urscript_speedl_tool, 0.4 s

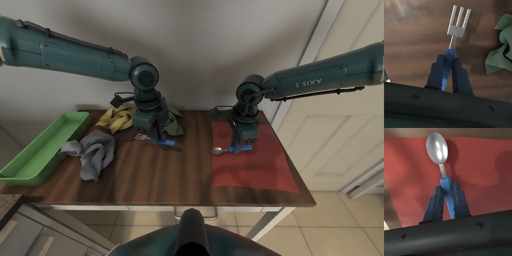R 145 386 335, 0 100 0, -13 0 99, 16. L -112 344 337, 0 100 1, 27 -1 96, 15. Base. Head 0 42. Camera 1278, 0 67 74, 100 0 0

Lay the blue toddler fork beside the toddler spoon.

speedl(in_tool([0.003, -0.012, 0.006, 0.00, 0.00, 0.49]), a=5) # right
rq_move(227) # right
speedl(in_tool([0.000, 0.001, -0.001, 0.00, 0.00, -0.22]), a=5) # left
rq_move(228) # left
set_base([0.000, 0.000, 0.000])
set_head([0.00, 0.00])
